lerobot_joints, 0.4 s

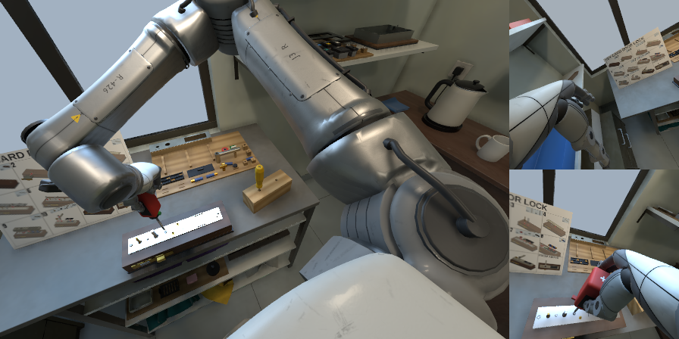R joints 109 34 -98 113 -108 86 -32, 527 -20 244, 13 16 -98, 75 -66 0, 35, tips 14 23 134, 25 74 136, 8 75 135, -12 46 60. L joints -16 86 59 129 95 -95 32, 405 514 466, 0 0 -100, -100 0 0, 104, tips 9 10 133, 25 -112 135, 7 -113 135, -11 -113 131. Torso joints 721. Base. Head -39 46. Camera 117 -47 661, 54 -44 -72, -63 -78 0
{"right_j1.pos": 108.9, "right_j2.pos": 34.4, "right_j3.pos": -98.3, "right_j4.pos": 113.1, "right_j5.pos": -108.1, "right_j6.pos": 85.8, "right_j7.pos": -32.0, "right_grip.pos": 34, "right_thumb_x.pos": 14.1, "right_thumb_y.pos": 23.2, "right_thumb_z.pos": 133.6, "right_index_x.pos": 25.2, "right_index_y.pos": 74.5, "right_index_z.pos": 135.6, "right_middle_x.pos": 7.6, "right_middle_y.pos": 75.0, "right_middle_z.pos": 135.2, "right_ring_x.pos": -11.6, "right_ring_y.pos": 46.4, "right_ring_z.pos": 60.0, "left_j1.pos": -15.8, "left_j2.pos": 85.9, "left_j3.pos": 58.9, "left_j4.pos": 128.8, "left_j5.pos": 94.9, "left_j6.pos": -94.9, "left_j7.pos": 32.5, "left_grip.pos": 100, "left_thumb_x.pos": 8.8, "left_thumb_y.pos": 9.9, "left_thumb_z.pos": 133.1, "left_index_x.pos": 24.9, "left_index_y.pos": -112.5, "left_index_z.pos": 134.8, "left_middle_x.pos": 6.5, "left_middle_y.pos": -112.6, "left_middle_z.pos": 135.3, "left_ring_x.pos": -11.4, "left_ring_y.pos": -113.3, "left_ring_z.pos": 131.3, "t1.pos": 721.4, "forward.pos": 0.0, "left.pos": 0.0, "turn_left.pos": 0.0, "pan.pos": -38.9, "tilt.pos": 45.8}

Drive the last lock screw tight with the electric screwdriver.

{"right_j1.pos": 109.6, "right_j2.pos": 35.6, "right_j3.pos": -97.9, "right_j4.pos": 114.0, "right_j5.pos": -108.3, "right_j6.pos": 85.1, "right_j7.pos": -33.6, "right_grip.pos": 20, "right_thumb_x.pos": 16.1, "right_thumb_y.pos": 70.2, "right_thumb_z.pos": 113.6, "right_index_x.pos": 23.2, "right_index_y.pos": 49.5, "right_index_z.pos": 126.6, "right_middle_x.pos": 5.5, "right_middle_y.pos": 51.9, "right_middle_z.pos": 125.1, "right_ring_x.pos": -11.6, "right_ring_y.pos": 46.0, "right_ring_z.pos": 60.5, "left_j1.pos": -15.8, "left_j2.pos": 85.8, "left_j3.pos": 58.9, "left_j4.pos": 128.9, "left_j5.pos": 94.9, "left_j6.pos": -94.9, "left_j7.pos": 32.5, "left_grip.pos": 100, "left_thumb_x.pos": 8.8, "left_thumb_y.pos": 9.9, "left_thumb_z.pos": 133.1, "left_index_x.pos": 24.9, "left_index_y.pos": -112.5, "left_index_z.pos": 134.8, "left_middle_x.pos": 6.5, "left_middle_y.pos": -112.6, "left_middle_z.pos": 135.3, "left_ring_x.pos": -11.4, "left_ring_y.pos": -113.3, "left_ring_z.pos": 131.3, "t1.pos": 721.5, "forward.pos": 0.0, "left.pos": 0.0, "turn_left.pos": 0.0, "pan.pos": -38.8, "tilt.pos": 45.8}
